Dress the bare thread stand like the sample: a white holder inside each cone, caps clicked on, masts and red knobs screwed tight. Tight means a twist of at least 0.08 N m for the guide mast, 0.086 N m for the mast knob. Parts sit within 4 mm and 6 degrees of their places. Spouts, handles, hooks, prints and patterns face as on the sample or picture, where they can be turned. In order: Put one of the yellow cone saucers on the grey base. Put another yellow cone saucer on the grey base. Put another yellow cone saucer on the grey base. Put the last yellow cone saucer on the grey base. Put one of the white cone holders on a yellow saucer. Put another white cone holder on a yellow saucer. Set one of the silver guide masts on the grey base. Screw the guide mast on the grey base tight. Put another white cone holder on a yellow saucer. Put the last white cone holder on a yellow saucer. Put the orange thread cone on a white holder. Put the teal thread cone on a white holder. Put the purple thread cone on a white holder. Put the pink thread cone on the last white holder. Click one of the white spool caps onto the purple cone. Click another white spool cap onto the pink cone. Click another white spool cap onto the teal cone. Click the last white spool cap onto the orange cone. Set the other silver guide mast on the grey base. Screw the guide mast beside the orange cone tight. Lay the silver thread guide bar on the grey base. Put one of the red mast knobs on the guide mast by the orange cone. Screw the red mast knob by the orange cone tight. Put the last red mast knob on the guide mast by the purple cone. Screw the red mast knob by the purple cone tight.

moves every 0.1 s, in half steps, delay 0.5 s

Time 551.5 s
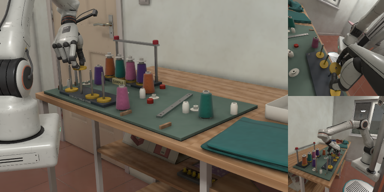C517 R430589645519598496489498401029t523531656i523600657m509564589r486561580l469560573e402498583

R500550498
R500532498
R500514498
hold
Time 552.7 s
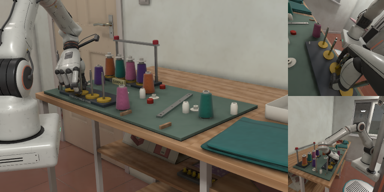C517 R430615645519598496489498401029t523531656i524600656m509564589r485561579l469560572e403504591

Rt499498505m500498512r500498505l501498504
Rt499500501i499501503m500500509r500498509l501498507
Rm500500506r500498507l501499506
R500494498t502500500r500499506l501499505
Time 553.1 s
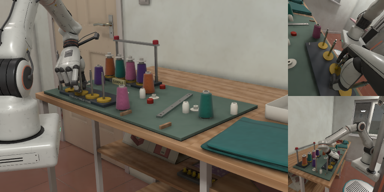C517 R430613645519598496489499401033t521529660i524602658m509564589r485561580l469560573e403503590

R500476498t502498501m500500502r500500503
R500454498l501500501
R500430498
R500414498
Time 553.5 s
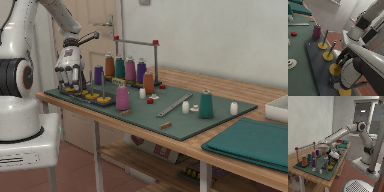C517 R430613645519598496489498401038t519526667i521609669m509562602r486558589l469556581e403503590

R500408498
R500412500
R500446500
R500480498
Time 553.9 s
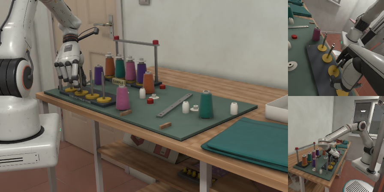C517 R430603645519598497489499401039t521525668i521609670m509562605r486557594l470556584e403500586

hold
hold
hold
Rt501495503i501505504m499500507
